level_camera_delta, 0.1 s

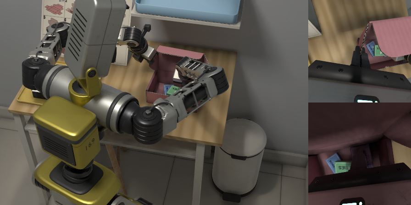R 133 1423 1513, 12 91 40, 96 0 -29, 0. L -28 1303 1547, 31 88 37, 77 0 -63, 2. Base. Camera 1457, -1 71 71, 100 1 0

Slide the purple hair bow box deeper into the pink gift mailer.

R500497500500500500501 L500502501499500500498 B500500500
